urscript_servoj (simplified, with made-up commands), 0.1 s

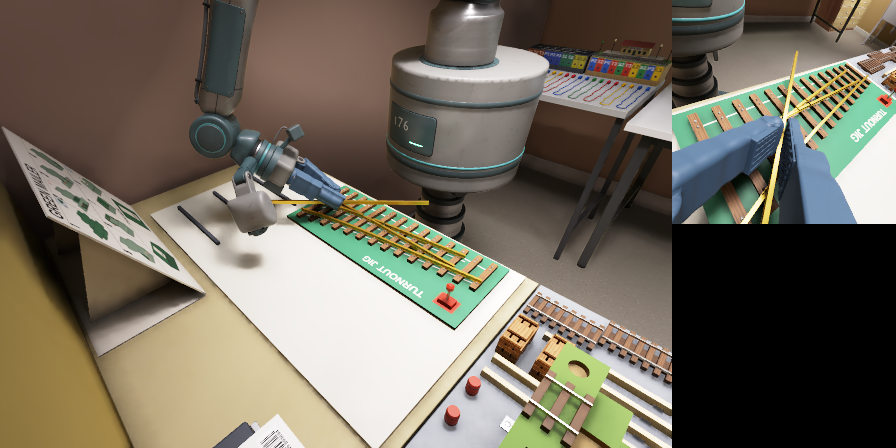R joints 5 68 92 28 74 10, 422 80 741, -67 51 -54, 60 80 1, 3. Torso joints 172. Base. Camera 744 575 1126, -43 -67 -60, -83 56 -2
servoj([0.0844, 1.1790, 1.6124, 0.4912, 1.2987, 0.1780])
rq_move(246)
set_torso([0.172])
set_base([0.000, 0.000, 0.0000])

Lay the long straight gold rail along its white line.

servoj([0.1016, 1.1423, 1.7538, 0.6416, 1.1918, 0.1472])
rq_move(255)
set_base([0.000, 0.000, -0.0001])
